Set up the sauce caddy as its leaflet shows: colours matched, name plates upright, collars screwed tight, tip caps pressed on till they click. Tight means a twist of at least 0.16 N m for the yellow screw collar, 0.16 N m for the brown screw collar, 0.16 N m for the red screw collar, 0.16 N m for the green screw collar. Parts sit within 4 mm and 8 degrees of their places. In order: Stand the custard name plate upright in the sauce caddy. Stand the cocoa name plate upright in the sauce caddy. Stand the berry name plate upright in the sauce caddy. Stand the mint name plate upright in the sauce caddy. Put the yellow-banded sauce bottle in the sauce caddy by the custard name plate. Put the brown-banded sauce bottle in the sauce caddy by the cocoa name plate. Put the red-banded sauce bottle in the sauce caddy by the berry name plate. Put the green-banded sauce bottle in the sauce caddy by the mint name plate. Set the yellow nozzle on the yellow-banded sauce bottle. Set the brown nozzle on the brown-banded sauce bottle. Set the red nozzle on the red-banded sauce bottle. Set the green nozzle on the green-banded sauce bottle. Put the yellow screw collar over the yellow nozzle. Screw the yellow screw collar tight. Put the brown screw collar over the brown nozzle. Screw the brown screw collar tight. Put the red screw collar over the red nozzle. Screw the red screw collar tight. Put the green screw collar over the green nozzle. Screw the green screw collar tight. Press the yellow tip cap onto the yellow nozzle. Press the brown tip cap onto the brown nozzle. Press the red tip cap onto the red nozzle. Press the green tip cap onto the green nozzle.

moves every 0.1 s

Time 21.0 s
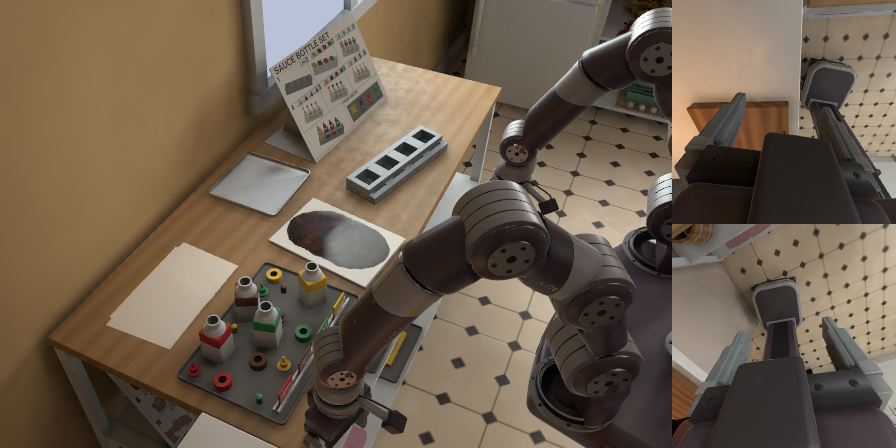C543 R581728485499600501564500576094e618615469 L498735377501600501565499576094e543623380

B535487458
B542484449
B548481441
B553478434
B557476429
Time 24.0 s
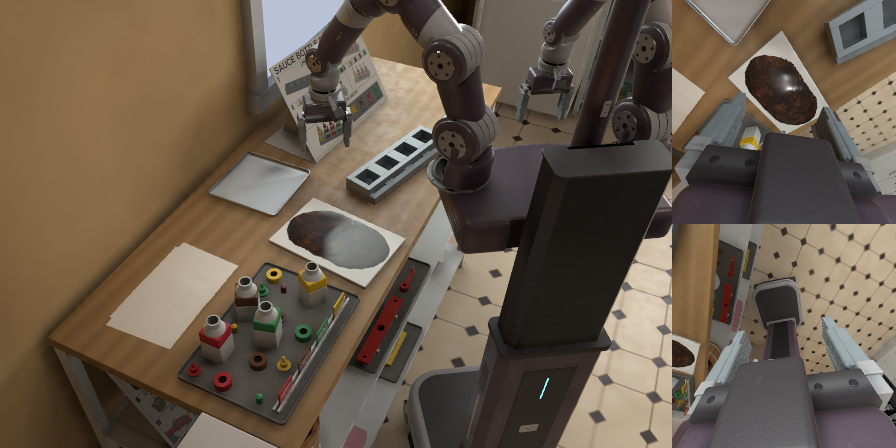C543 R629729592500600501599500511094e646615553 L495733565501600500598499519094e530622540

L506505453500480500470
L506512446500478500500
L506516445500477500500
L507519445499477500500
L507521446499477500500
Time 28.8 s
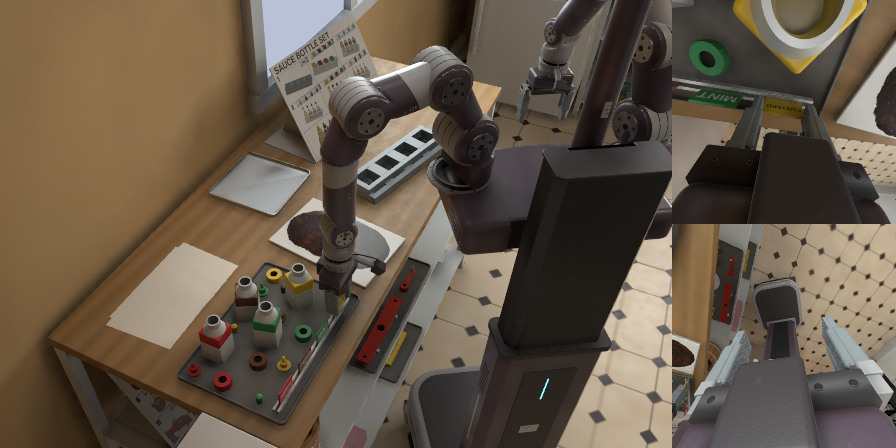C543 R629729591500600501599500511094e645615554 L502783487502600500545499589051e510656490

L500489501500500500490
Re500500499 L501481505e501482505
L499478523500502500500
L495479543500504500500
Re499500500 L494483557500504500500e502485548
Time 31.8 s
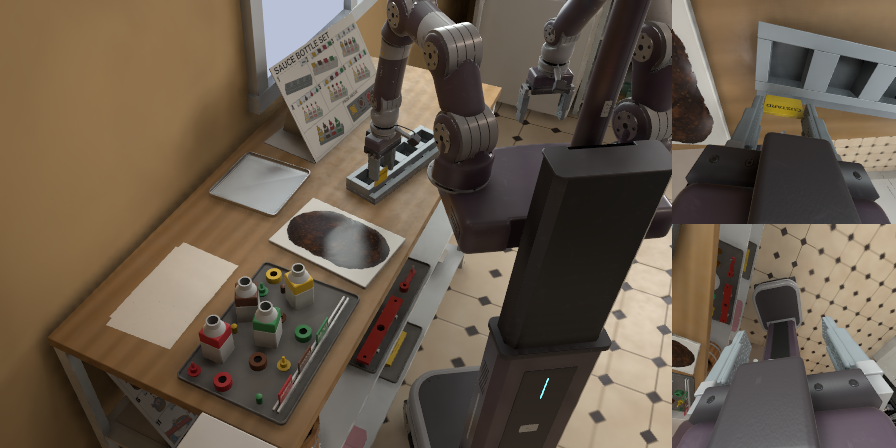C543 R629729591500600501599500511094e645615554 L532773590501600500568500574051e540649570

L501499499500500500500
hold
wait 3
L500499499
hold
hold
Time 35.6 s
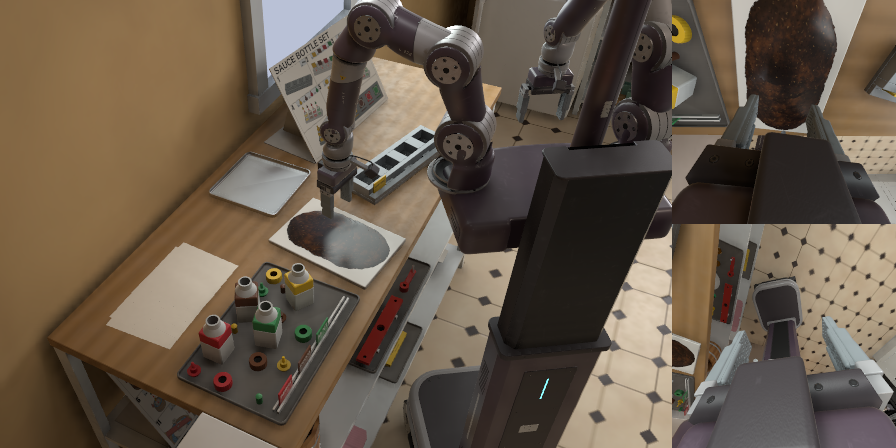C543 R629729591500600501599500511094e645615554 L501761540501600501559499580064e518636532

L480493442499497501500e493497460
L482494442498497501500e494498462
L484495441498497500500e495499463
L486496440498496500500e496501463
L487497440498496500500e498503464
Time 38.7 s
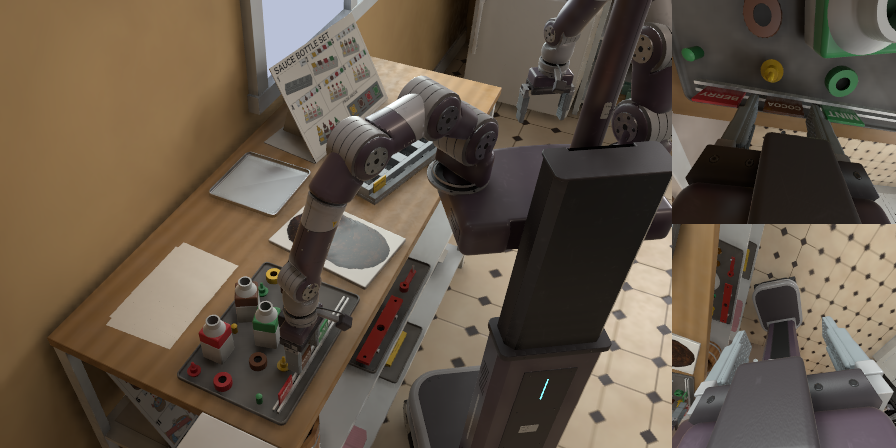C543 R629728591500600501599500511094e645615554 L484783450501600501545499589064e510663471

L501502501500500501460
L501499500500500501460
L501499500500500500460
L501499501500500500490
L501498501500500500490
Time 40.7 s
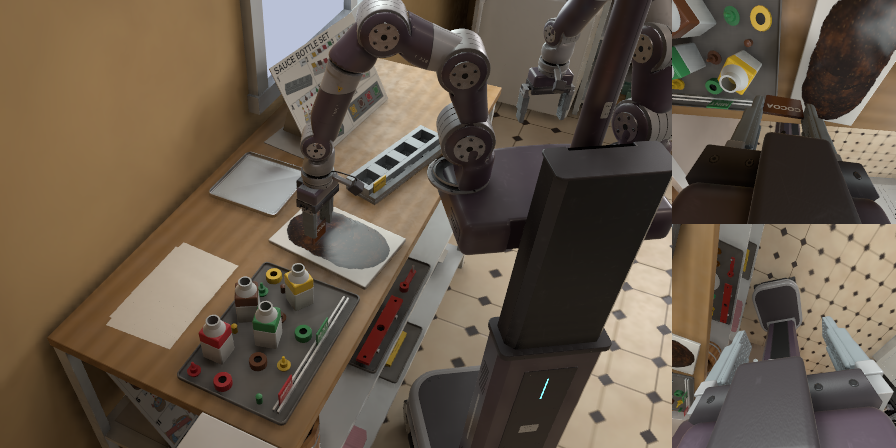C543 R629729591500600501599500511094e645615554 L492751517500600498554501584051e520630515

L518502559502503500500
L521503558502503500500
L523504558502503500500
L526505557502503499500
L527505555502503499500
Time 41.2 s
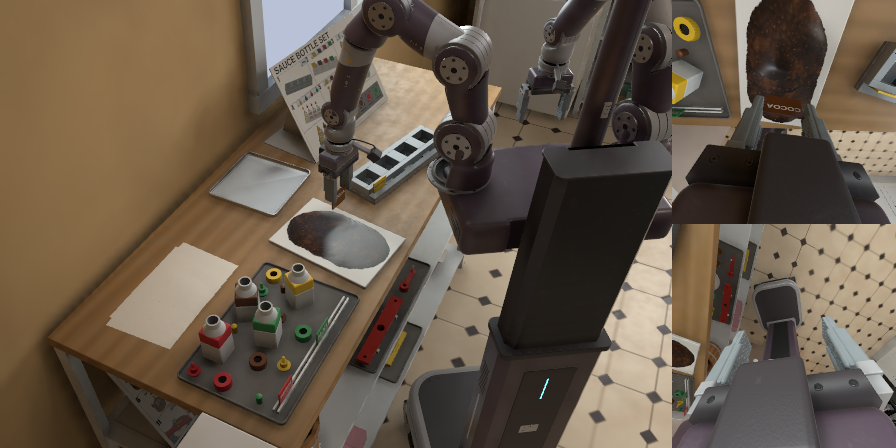C543 R629729591500600501599500511094e645615554 L504753548500600498559501581051e526630535

L529505554502503499500
L531506554502503499500
L533506553502503500500
L535507552
L536508550501502499500
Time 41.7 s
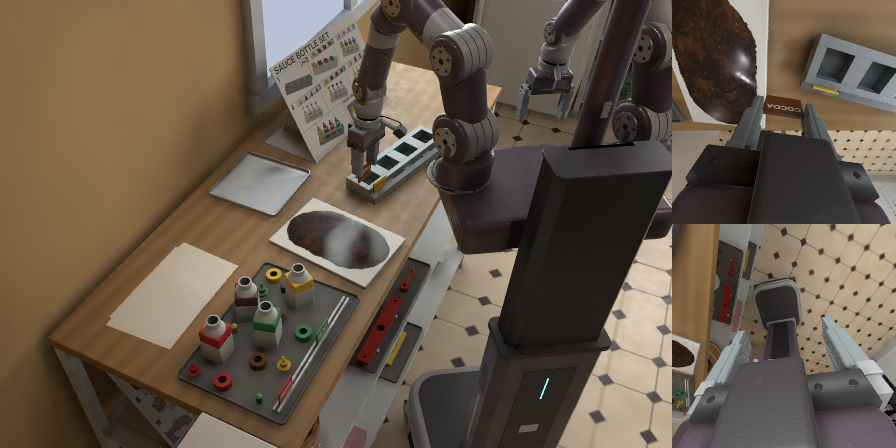C543 R629729591500600501599500511094e645615554 L521757577499600498563502578051e536634554

L537509548501503498500
L539511547502503498500
L540513545502503499500
L540518542501503499500
L536522536501502499500
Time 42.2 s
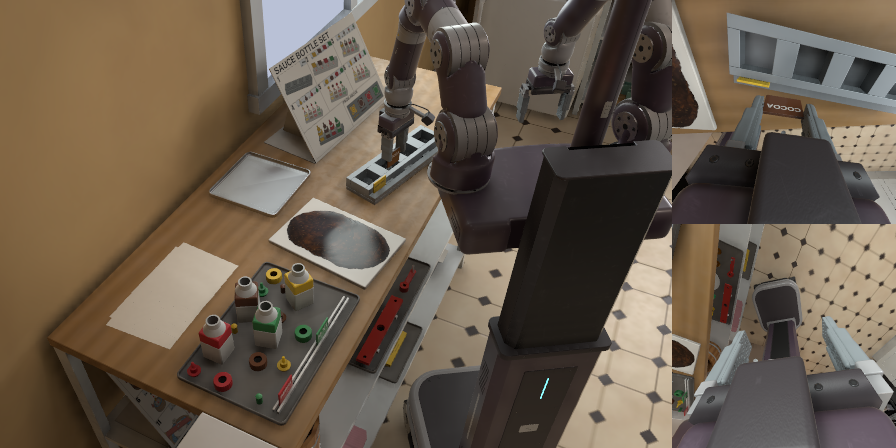C543 R629729591500600501599500511094e645615554 L542766601500600498567501574051e549644571

L523523522
L510521509502501499500
L503513502
hold
hold
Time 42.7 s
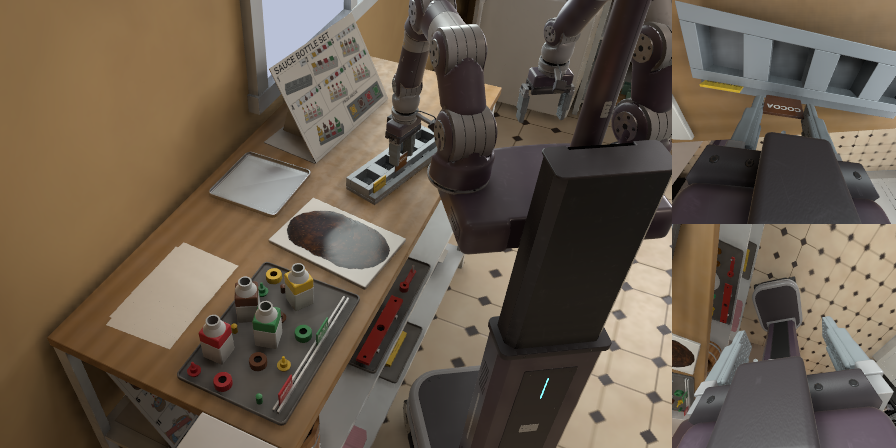C543 R629729591500600501599500511094e645615554 L547773605501600500567500574051e552652577

hold
hold
hold
L500504500499500501500
L499508500499501501500
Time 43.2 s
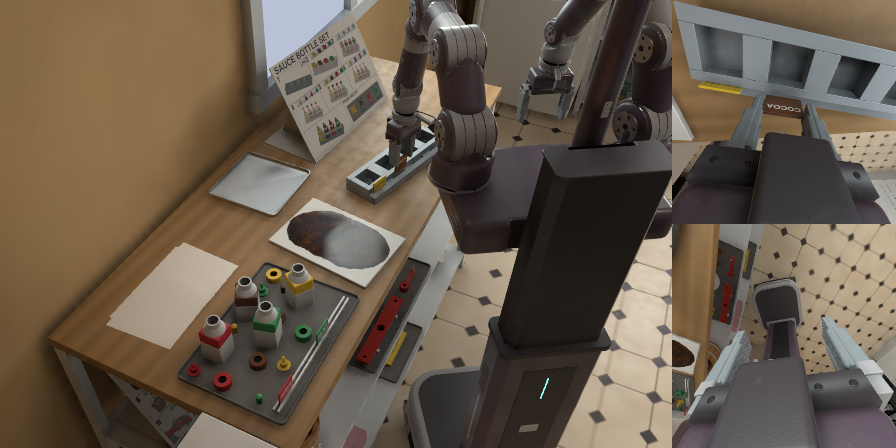C543 R629729591500600501599500511094e645615554 L547774605500600499568501574051e552653577

L499510500
L499510500
L499508500
L500508499
L501507499
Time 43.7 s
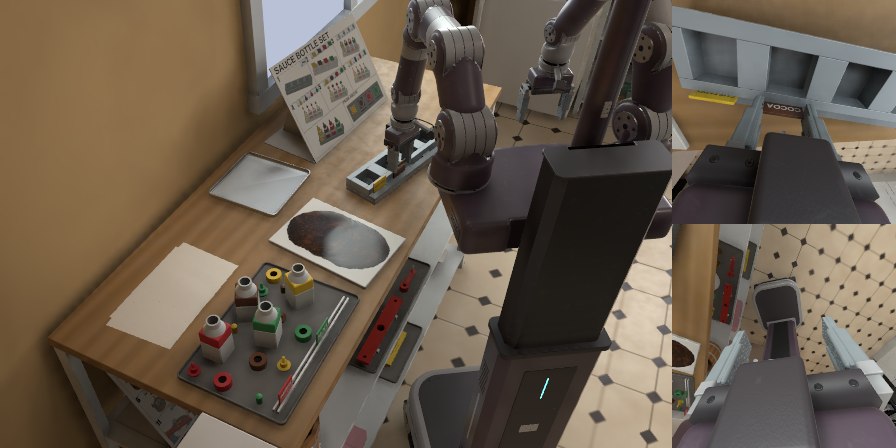C543 R629729591500600501599500511094e645615554 L546780606500600499568501573051e551657579

L501507500
hold
L500500499
hold
hold
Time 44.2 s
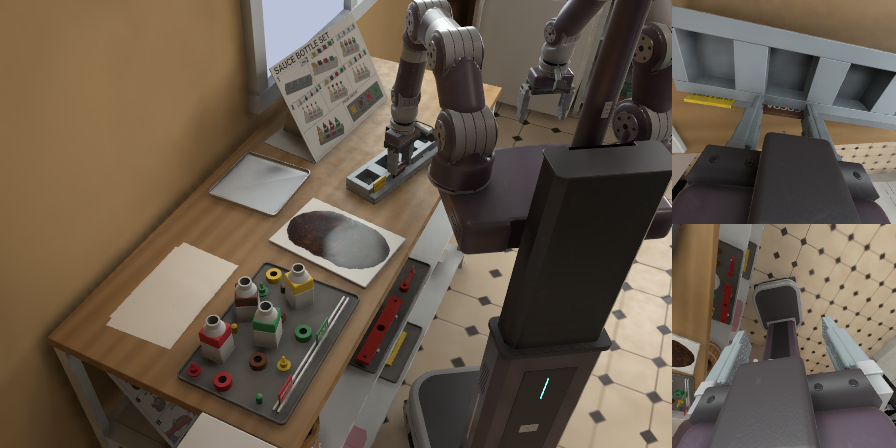C543 R629729591500600501599500511094e645615554 L546781606500600499568501573051e551659580

L500500499500500501513
hold
hold
hold
L500495499
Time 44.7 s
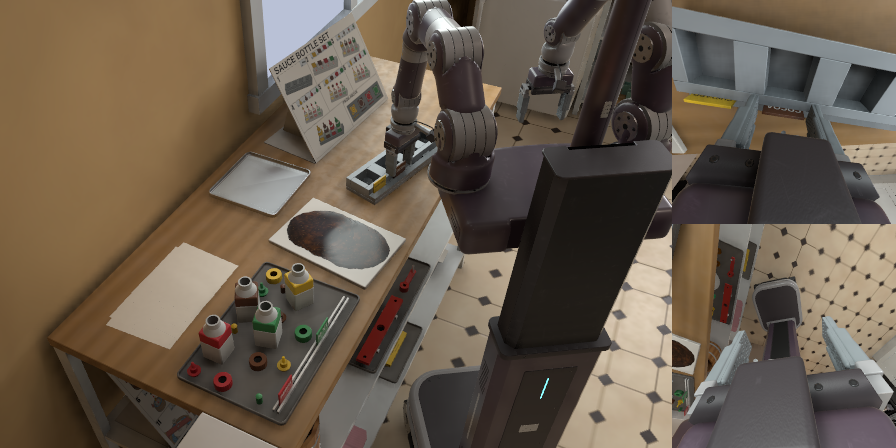C543 R629729591500600501599500511094e645615554 L546781606499600499568501573064e552659580

L500486499
L494478491500499500500
L482473477500498499500
L472475465500498499500
L467480457500498500500
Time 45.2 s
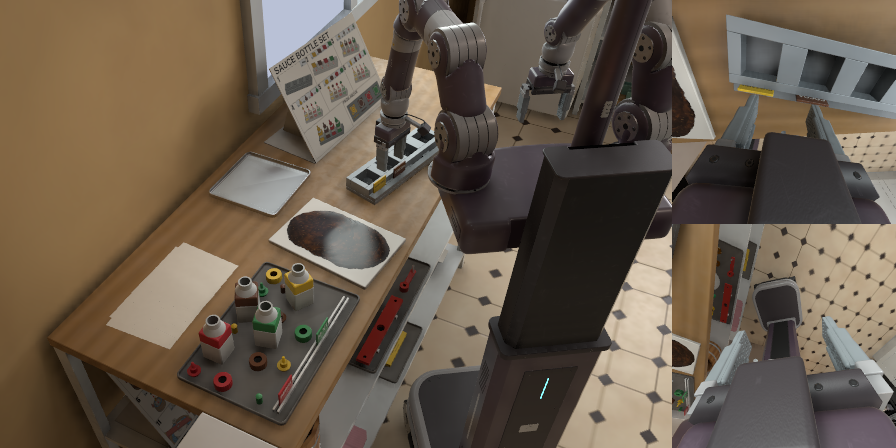C543 R629729591500600501599500511094e645615554 L537769595500600500566500575064e546648572

L465485454500498500500
L464488451499498500500
L466490450499497501500
L467491449499497501500
L468492448498497501500
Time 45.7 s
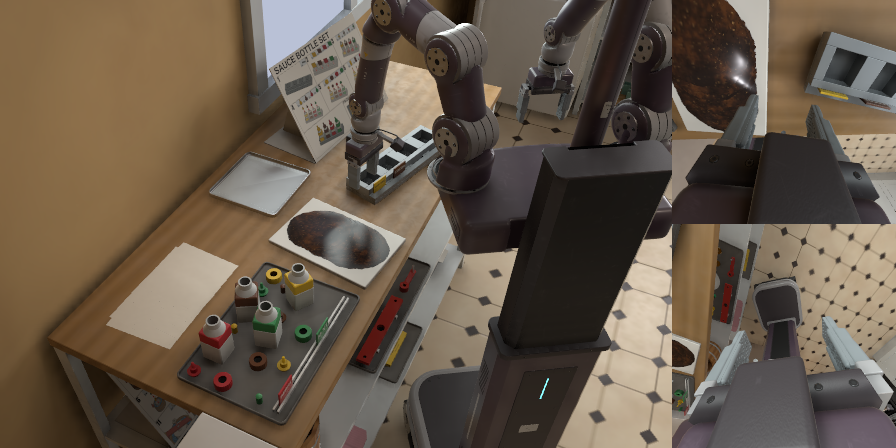C543 R629729591500600501599500511094e645615554 L517763569501600501563499578064e532639555

L469493447498497501500
L471493446499498500500
L473494445499498500500
L474494445498497501500
L475494444498497501500
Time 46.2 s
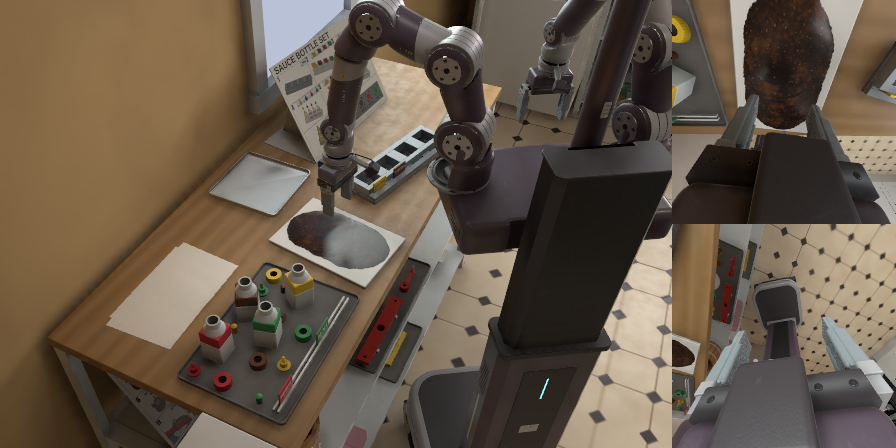C543 R629729591500600501599500511094e645615554 L501760541501600501559499581064e520636535

L477495444
L478496443499498500500
L479496441498497500500
L480496441498497501500
L483496441498497500500
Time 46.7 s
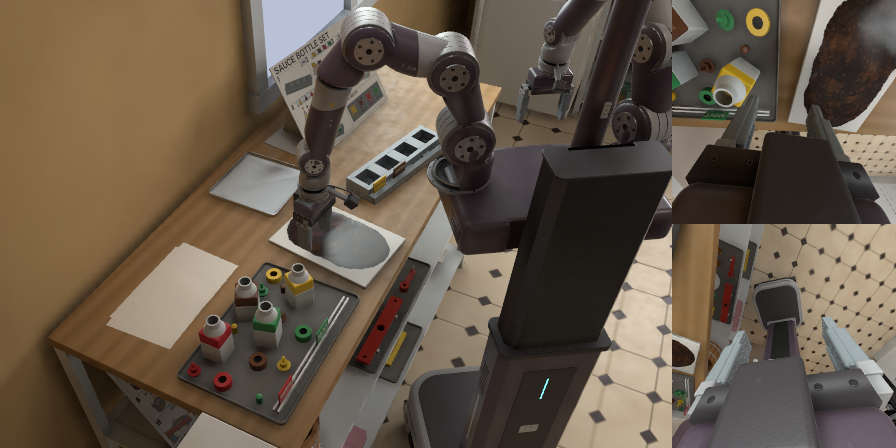C543 R629729591500600501599500511094e645615554 L488758510501600501555498584064e514635513

L484497441499497500500
L486498441499498500500
L487499440498498500500
L488500440498497501500
L489501440499497501500
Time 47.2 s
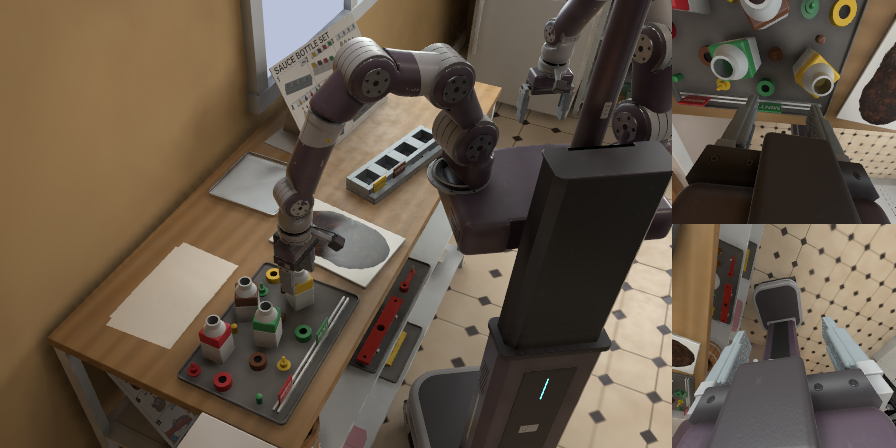C543 R629729591500600501599500511094e645615554 L480758478501600501551498586064e512639493

L491503440499498500500
L493505441498498500500
L494507441498497500500
L495511441499497500500
L497518443499498501500
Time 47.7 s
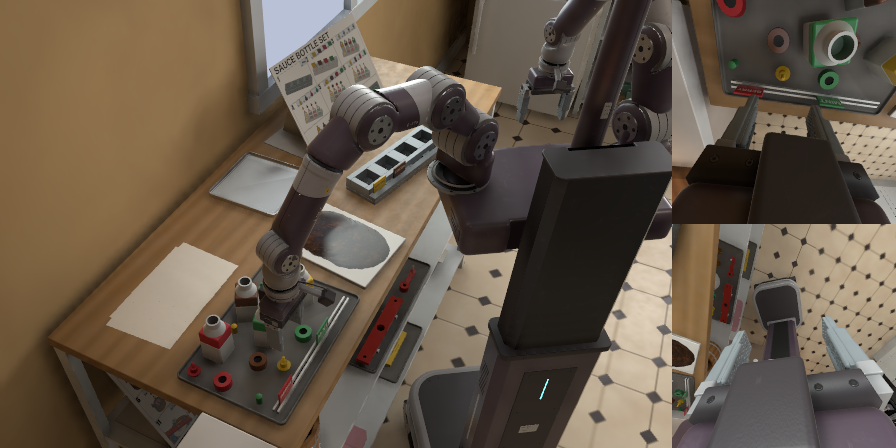C543 R629728591500600501599500511094e645615554 L475763446501600502547498588064e511651475

L499526449499498501500
L500528462
L500525481498499500500
L500518493
hold
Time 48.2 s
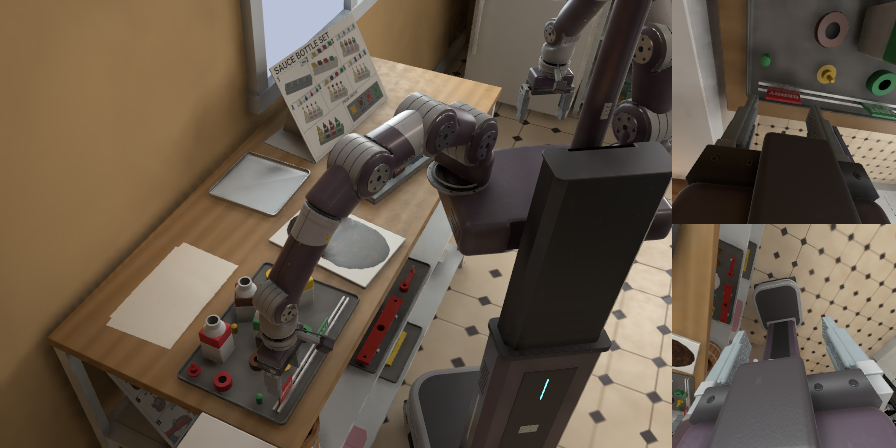C543 R629728591500600501599500511094e645615554 L475775432502600501545498589064e510667464

L501501501
hold
hold
L500506501500500501500
L500514501
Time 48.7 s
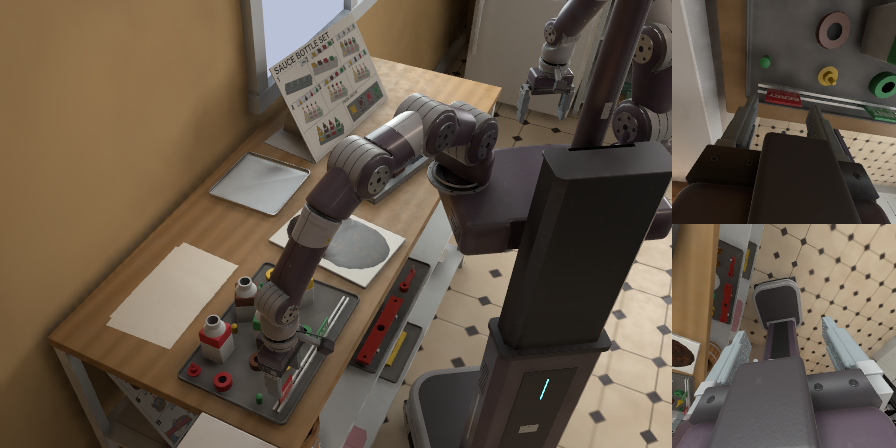C543 R629728591500600501599500511094e645615554 L475778432501600501545499589064e510668464

L501517500
L500515500
L501509501
L501503501499500500460
L501500501499500500460
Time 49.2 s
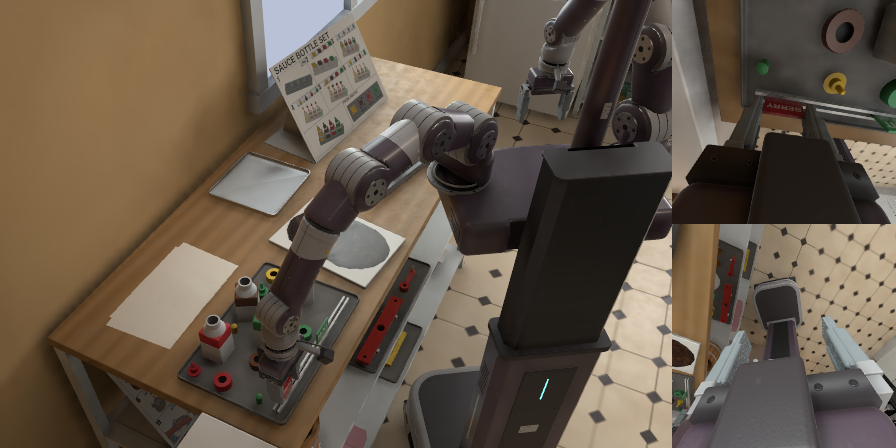C543 R629728591500600501599500511094e645615554 L474784432501600500545499589051e509674463

L501499501500500500460
L501499501500500500490
L501497501500500501490
L501490501500500501490
L501480502
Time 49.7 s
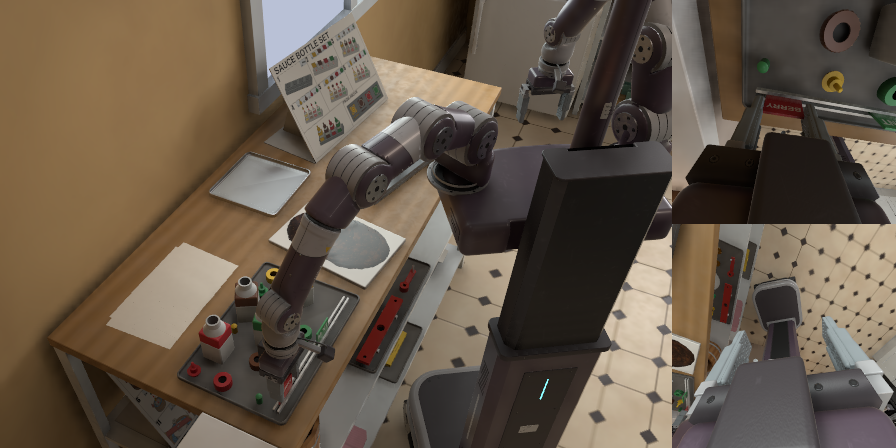C543 R629728591500600501599500511094e645615554 L475781432500600500545500589051e509672463

L501466509
L502455519500501499500
L503456533
L504462545501502499500
L505470553
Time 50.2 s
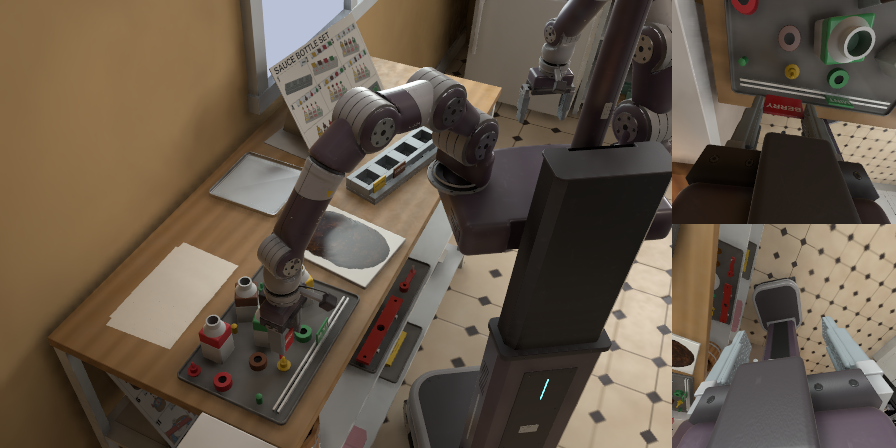C543 R629728591500600501599500511094e645615554 L476760448500600499547501588051e512651474

L506476557501502499500
L507482559501503499500
L509487560
L511491561501502500500
L512493560501503500500
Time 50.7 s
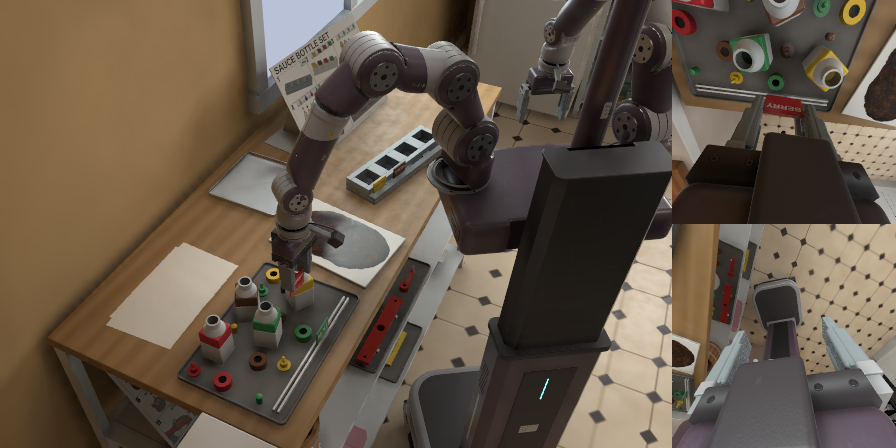C543 R629729591500600501599500511094e645615554 L481752480500600499551501586051e515636493

L514494560
L516496560502502499500
L517498559502503499500
L517499559501503500500
L519501559501502500500
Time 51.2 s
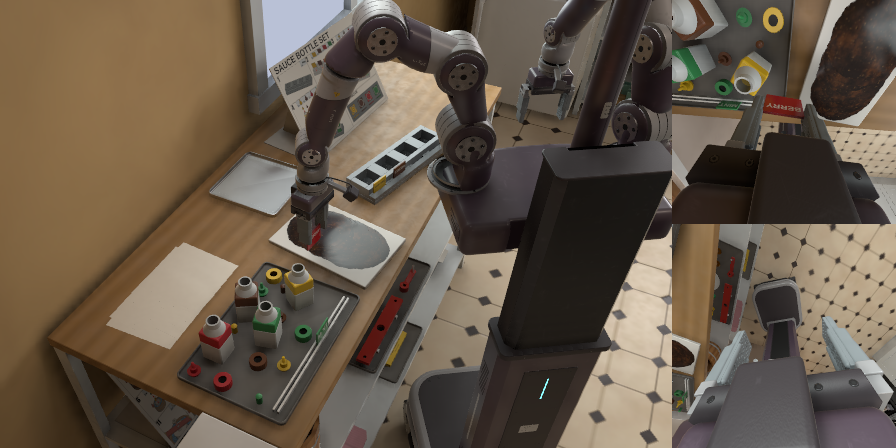C543 R629729591500600501599500511094e645615554 L490751512500600498554501584051e519630512

L521501558502502500500
L523502557502502500500
L524502557502502500500
L526503557502503499500
L527504556502503499500
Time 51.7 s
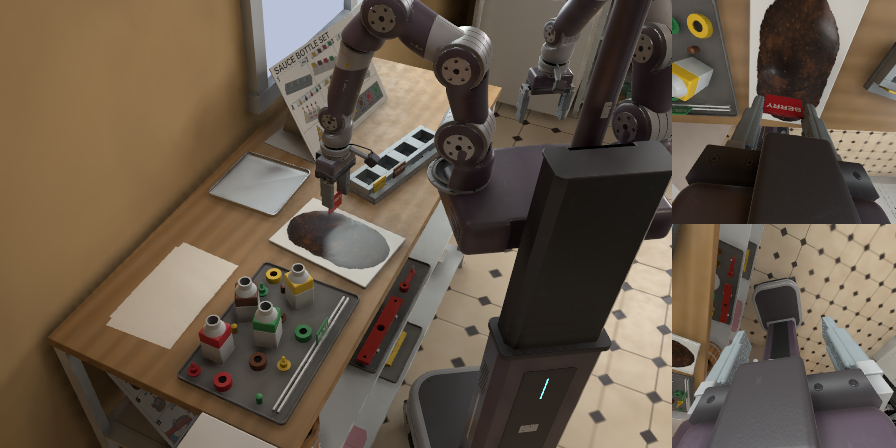C543 R629729591500600501599500511094e645615554 L502753543500600498558501581051e525629531

L529504555502502500500
L530504554502502500500
L532504554502503499500
L533504553
L534505551501502499500
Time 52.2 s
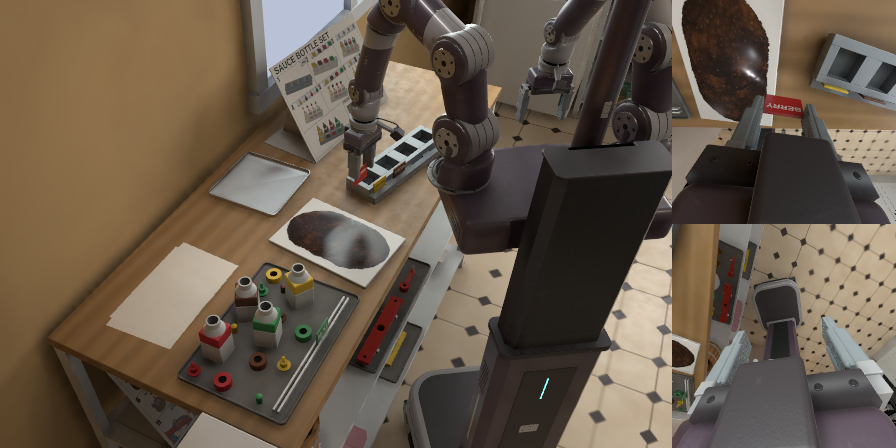C543 R629729591500600501599500511094e645615554 L519755572499600498561502579051e534632550

L535506550501502499500
L537506550502502499500
L538506548502503499500
L539507547
L540508547501502499500
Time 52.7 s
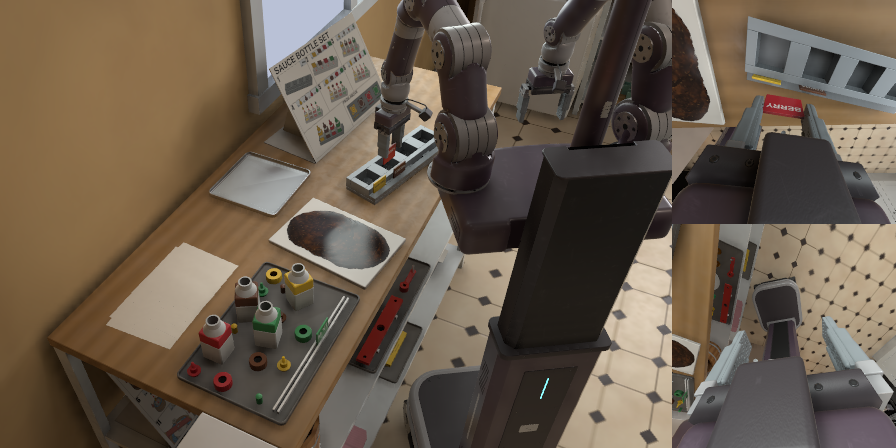C543 R629729591500600501599500511094e645615554 L539759598499600498564502577051e548639566

L540509545501503498500
L541511544
L540516541501502499500
L537521536
L524522523
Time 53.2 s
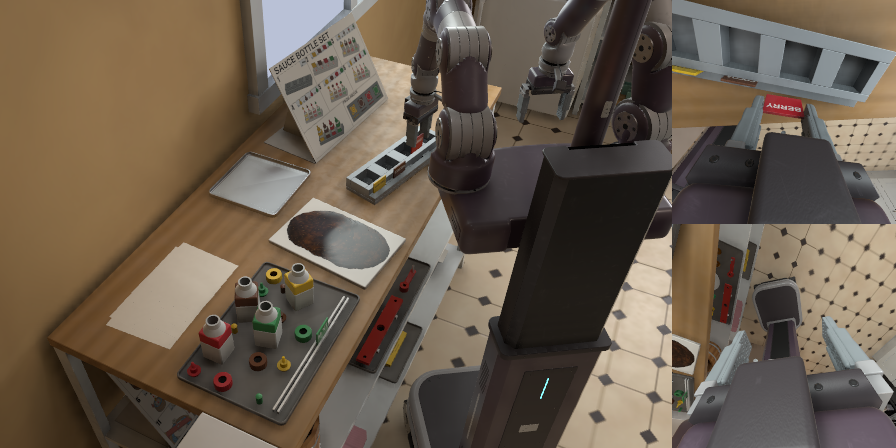C543 R629729591500600501599500511094e645615554 L560769620500600498567502574051e561652580

L510520509502501499500
L503512502
hold
L500499499500500500500
L500499499
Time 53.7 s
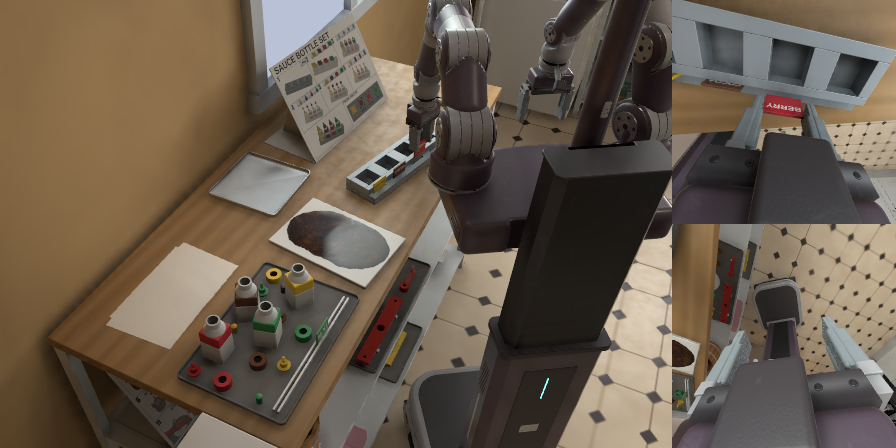C543 R629729591500600501599500511094e645615554 L561773621500600500567500574051e562657583

L500501499
L499505499500500501500
L498509500
L498510500
L498509500
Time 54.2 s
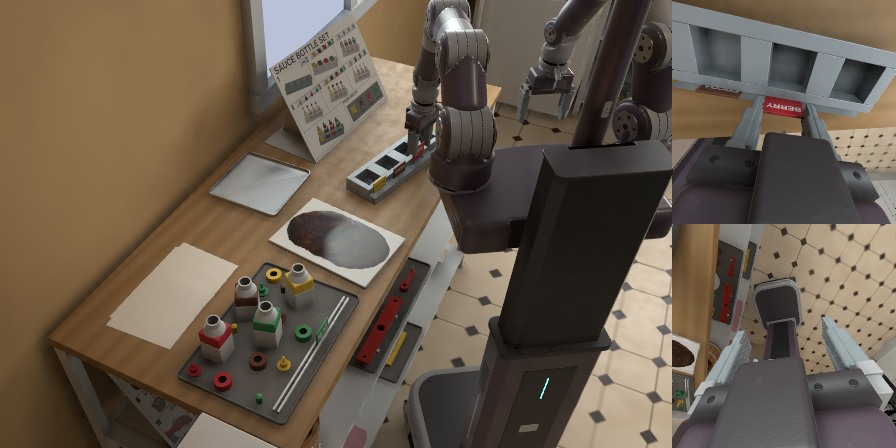C543 R629729591500600501599500511094e645615554 L561777621500600499567501574051e562660584

L499509500
L500508499
L500507499
L500507500
hold
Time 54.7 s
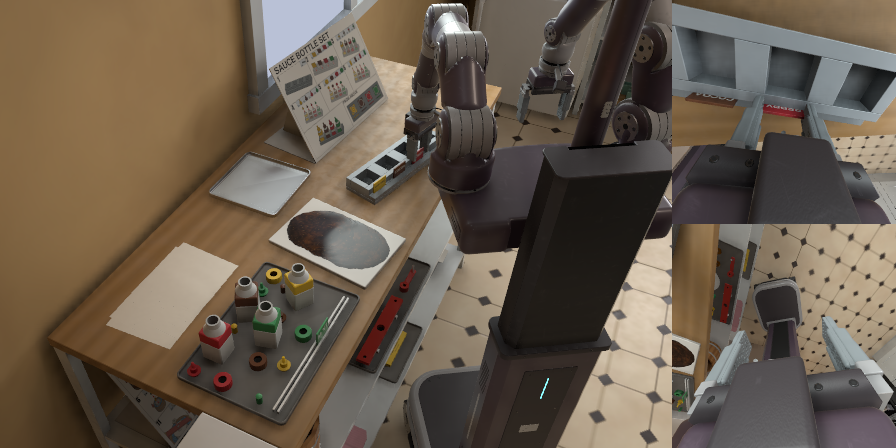C543 R629729591500600501599500511094e645615554 L560782621500600499568501574051e562664585

L500501499
hold
hold
L500501499500500500513
hold
hold
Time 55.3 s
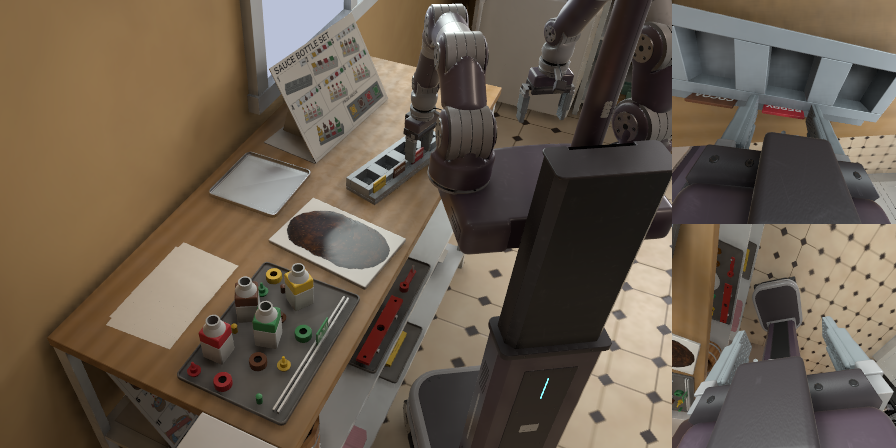C543 R629729591500600501599500511094e645615554 L560782621500600499568501574064e562664585

hold
L500495498
L499486498
L490480490
L474478476500499500500
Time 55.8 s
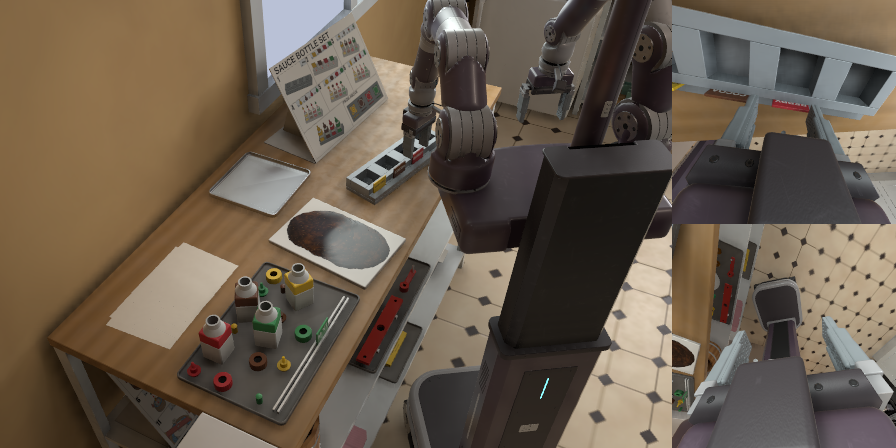C543 R629729592500600501599500511094e645615554 L557776619500600500567501574064e561659583

L463481465500497500500
L458484459500497500500
L456487456499497500500
L458489454499497500500
L460491452499497501500
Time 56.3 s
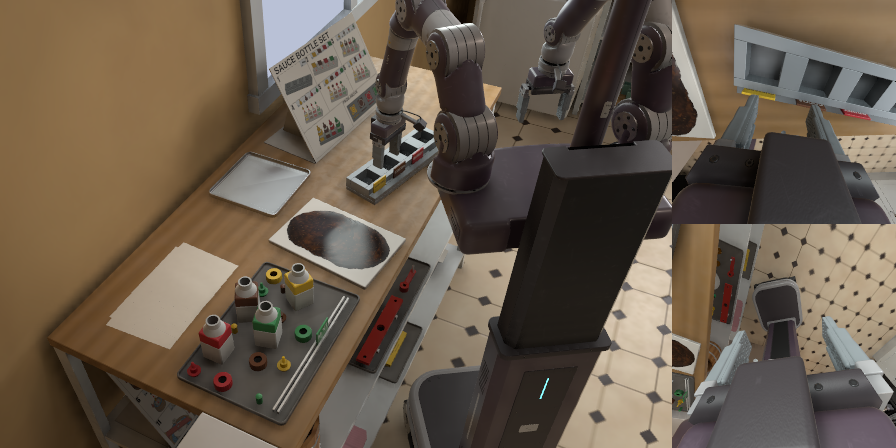C543 R629729591500600501599500511094e645615554 L533768596501600500563499577064e545647571

L461491451499497501500
L464491449499497501500
L466492447499497501500
L467492445499497501500
L469492445499497501500
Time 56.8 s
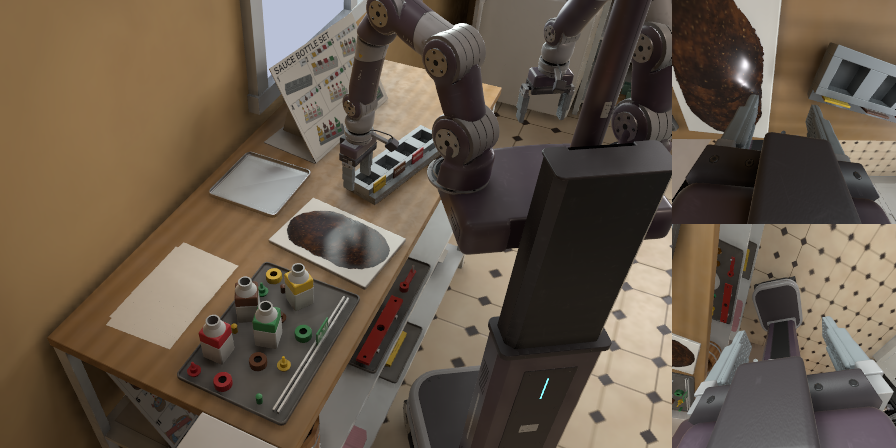C543 R629729591500600501599500511094e645615554 L514763568501600501559499581064e529640554

L473493443499497501500
L475493442498497501500
L477493441498497500500
L480494439499497500500
L483495438499497501500
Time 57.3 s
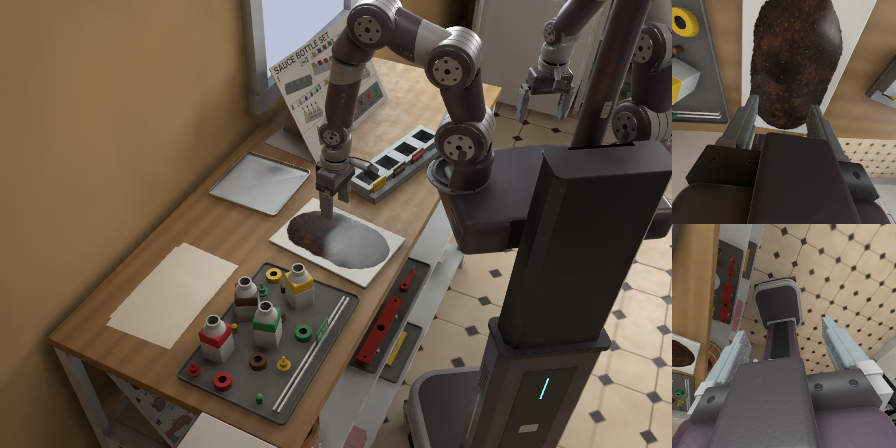C543 R629729591500600501599500511094e645615554 L500760537501600501555498584064e519636532

L485496437498497501500
L488496436498497500500
L491498437498497500500
L492500436498497500500
L495502436498497500500
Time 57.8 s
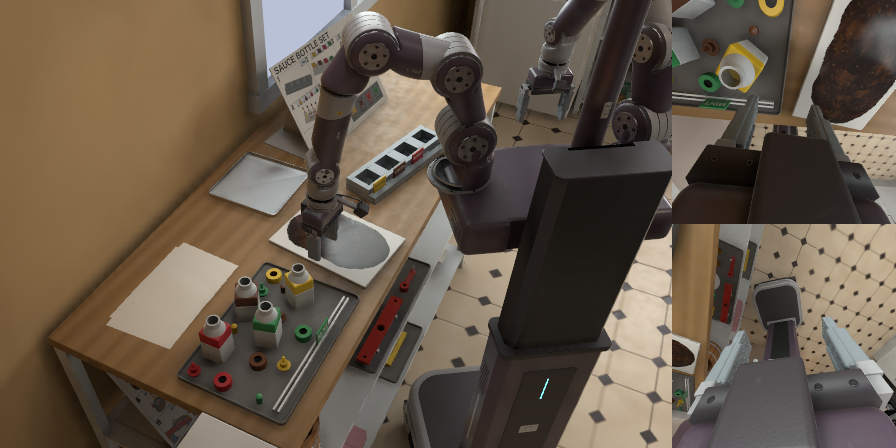C543 R629729591500600501599500511094e645615554 L493760504501600501550498587064e515635509

L498504436498497500500
L500508436499497500500
L501515440499497500500
L503524445498497500500
L504528458
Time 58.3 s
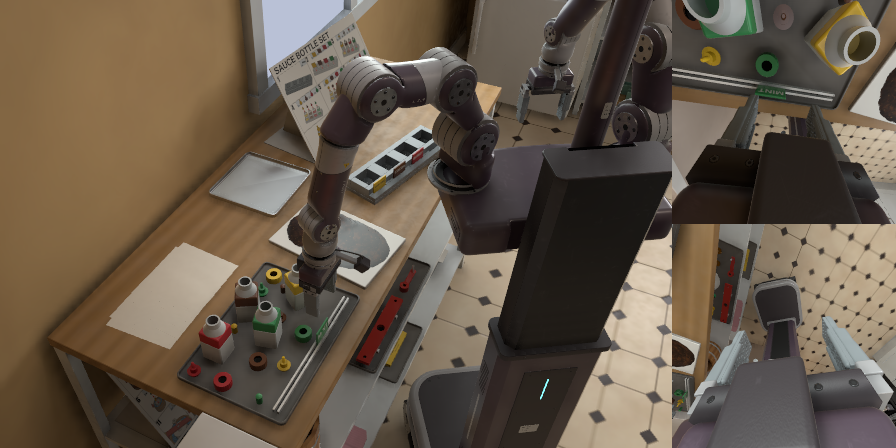C543 R629728591500600501599500511094e645615554 L493769472501600502545498589064e514644486

L503527478
L501519492
hold
hold
hold
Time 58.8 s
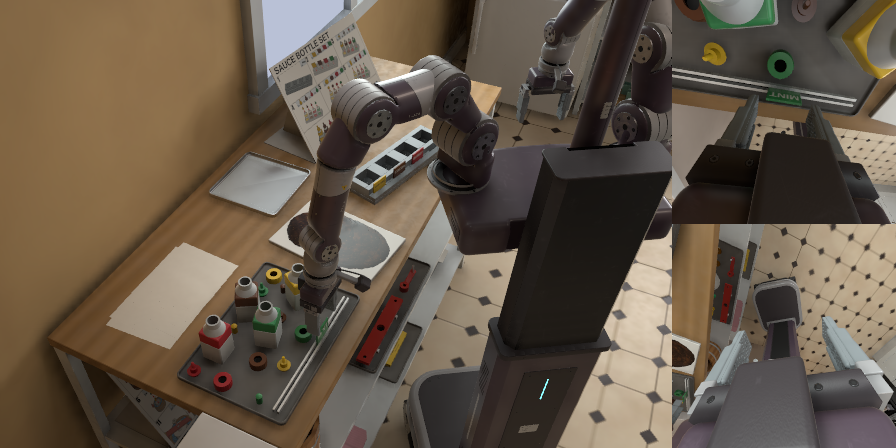C543 R629729591500600501599500511094e645615554 L493775468501600500545499589064e512651480

L501500500500499500500
hold
hold
L501506500
L501514501
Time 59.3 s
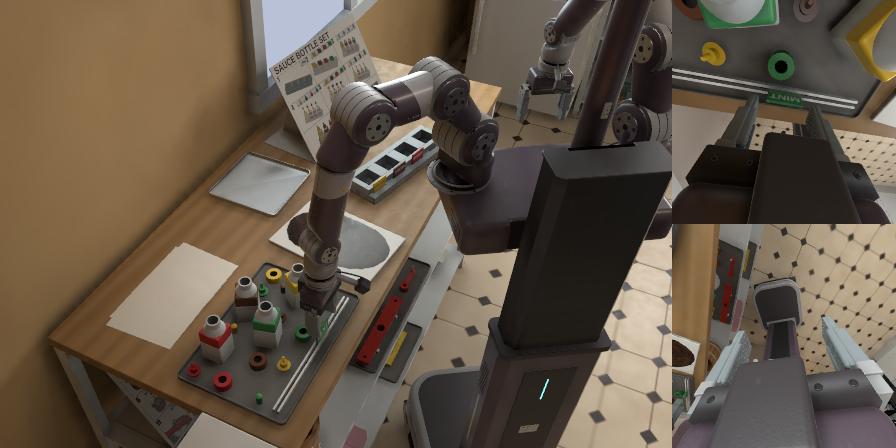C543 R629729591500600501599500511094e645615554 L493778468501600501544499590064e511653480

L501517501
L500515500
L501509500
L501502500500500501460
L501499500500500501460
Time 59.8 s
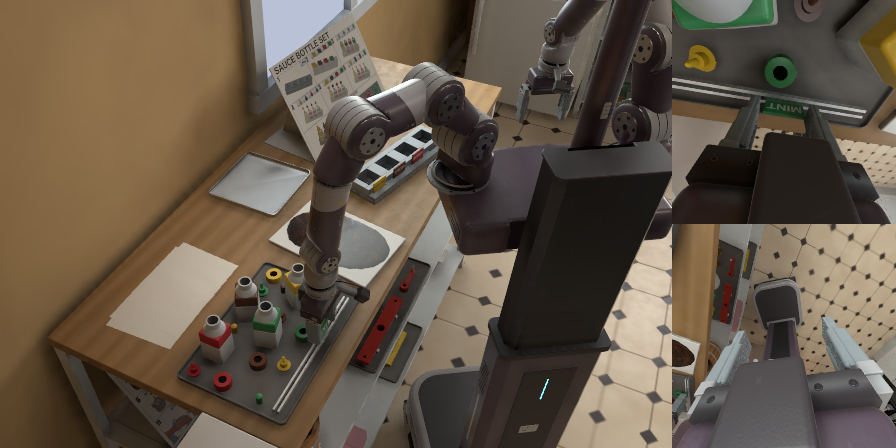C543 R629728591500600501599500511094e645615554 L493783468501600501544499590051e509658478

L501499500500499500460
L500499501500500500490
L500498501500500500490
L501490501500500500490
L501478502
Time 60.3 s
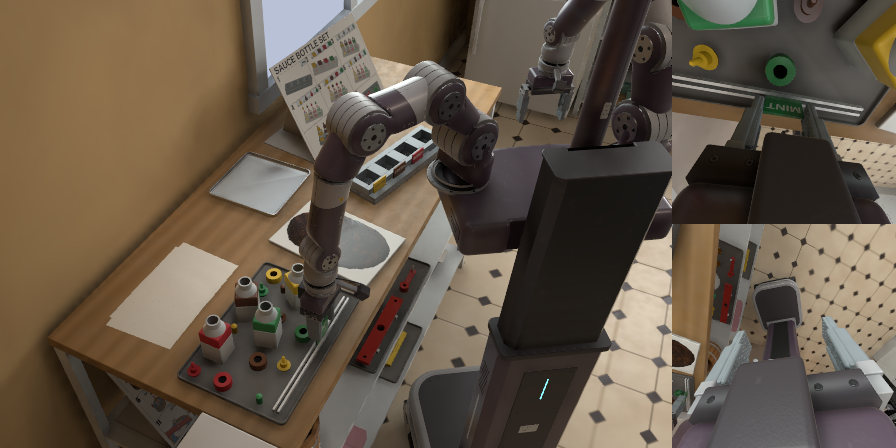C543 R629728591500600501599500511094e645615554 L493780469501600501544499590051e510657479

L501464510
L501455521500501500500
L500457535500503500500
L499463548500503499500
L500472557501503499500
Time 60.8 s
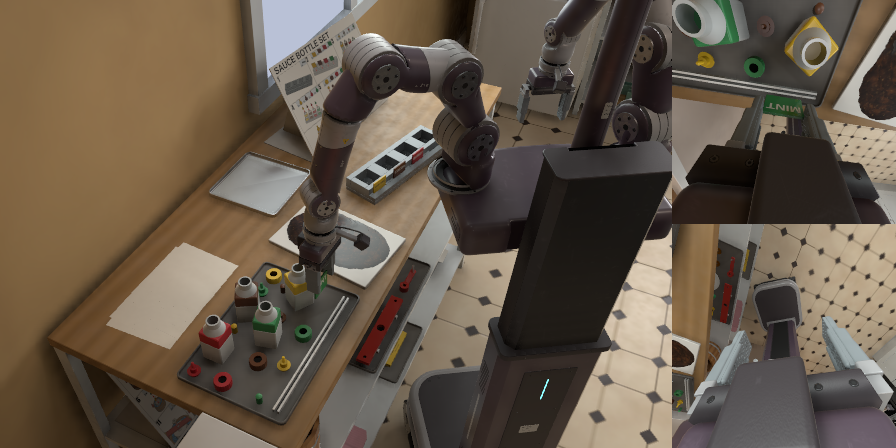C543 R629729591500600501599500511094e645615554 L492759486500600499547501588051e516638493

L502480561501503499500
L504486563501503500500
L506489564502503500500
L508493563
L510496563502502500500
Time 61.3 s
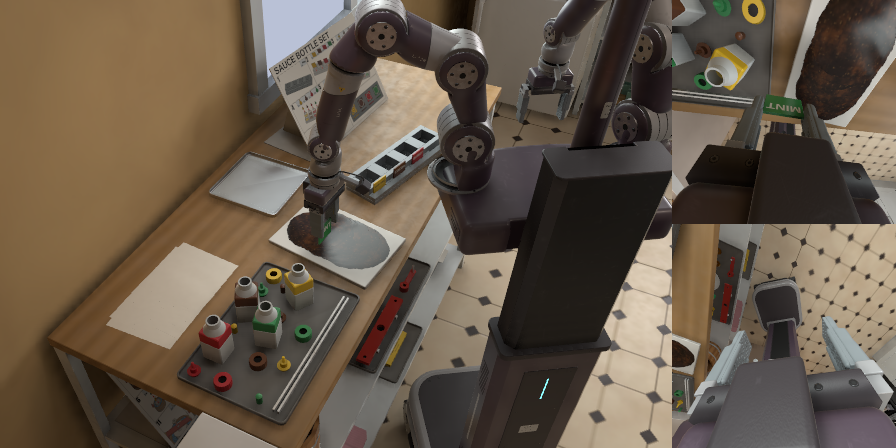C543 R629729591500600501599500511094e645615554 L495753520500600498551502586051e520630516

L513498563502503500500
L516499563502503500500
L519501562502503499500
L521503561502503499500
L523504560502503499500
